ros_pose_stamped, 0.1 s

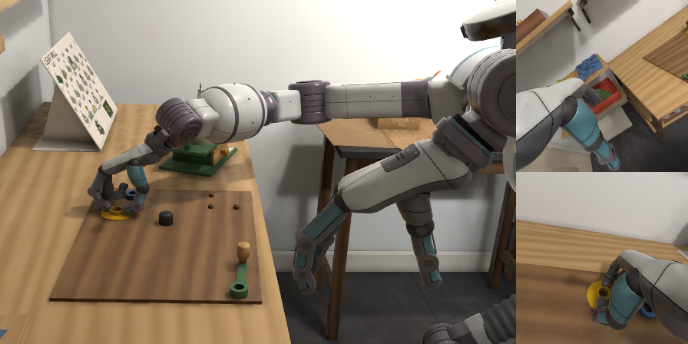R 955 -116 13, 8 33 -94, 97 -25 0, 12, tips 25 34 133, 27 79 136, 9 54 86. L 546 602 289, 0 0 -100, -100 0 0, 119, tips 21 13 152, 30 -130 154, 6 -130 154. Base. Camera 714 1248 665, -5 -93 -37, -100 4 5
right_pose: {position: {x: 0.9555, y: -0.1156, z: 0.0127}, orientation: {x: -0.780, y: -0.601, z: -0.136, w: 0.106}}
right_gripper: {position: 0.0124}
right_thumb: {thumb_x: 0.0247, thumb_y: 0.0338, thumb_z: 0.1334}
right_index: {index_x: 0.0268, index_y: 0.0792, index_z: 0.1356}
right_middle: {middle_x: 0.0088, middle_y: 0.0540, middle_z: 0.0862}
left_pose: {position: {x: 0.5461, y: 0.6019, z: 0.2893}, orientation: {x: -0.707, y: 0.707, z: 0.000, w: 0.000}}
left_gripper: {position: 0.1190}
left_thumb: {thumb_x: 0.0214, thumb_y: 0.0135, thumb_z: 0.1519}
left_index: {index_x: 0.0299, index_y: -0.1296, index_z: 0.1536}
left_middle: {middle_x: 0.0057, middle_y: -0.1301, middle_z: 0.1545}
base: {forward: 0.0000, left: 0.0000, turn_left: 0.000}

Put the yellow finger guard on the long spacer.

right_pose: {position: {x: 0.9555, y: -0.1156, z: 0.0189}, orientation: {x: -0.780, y: -0.601, z: -0.136, w: 0.106}}
right_gripper: {position: 0.0000}
right_thumb: {thumb_x: 0.0247, thumb_y: 0.0438, thumb_z: 0.1290}
right_index: {index_x: 0.0282, index_y: 0.0691, index_z: 0.1316}
right_middle: {middle_x: 0.0088, middle_y: 0.0539, middle_z: 0.0836}
left_pose: {position: {x: 0.5462, y: 0.6021, z: 0.2895}, orientation: {x: -0.707, y: 0.707, z: 0.000, w: 0.000}}
